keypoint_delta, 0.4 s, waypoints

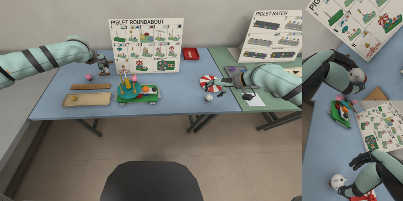R 316 444 337, 2 100 3, -78 -1 63, 50, tips 12 8 104, 20 70 105, 6 71 105. L -255 405 465, 0 100 -1, -2 -1 -100, 28, tips 12 -16 104, 20 -57 105, 6 -57 105. Base. Head 1 46. Camera 518, 0 84 54, 100 0 0

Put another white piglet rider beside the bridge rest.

R500500500504500497497500503t500500500i500500500m500501500 L442550534500500516499499487t500491499i500504500m500505498 B500500500
